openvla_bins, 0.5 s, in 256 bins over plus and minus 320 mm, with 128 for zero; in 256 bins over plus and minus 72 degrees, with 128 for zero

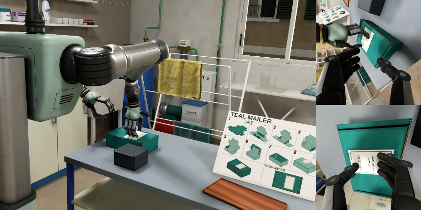R -113 137 1636, 6 91 41, -49 39 -78, 44, tips 0 -32 145, 23 30 147, 0 30 147, -23 30 146. L -266 43 1655, 75 66 1, -63 72 29, 40, tips 0 30 145, 23 -29 147, 0 -28 146, -23 -28 147. Base. Camera 639, 5 -97 -25

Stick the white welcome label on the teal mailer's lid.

129 123 127 128 128 129 154 128 122 128 128 134 128 128 136 128 128 136 128 128 128 128 128 128 128 132 128 133 128 128 123 128 128 122 128 128 123 128 128 128 128
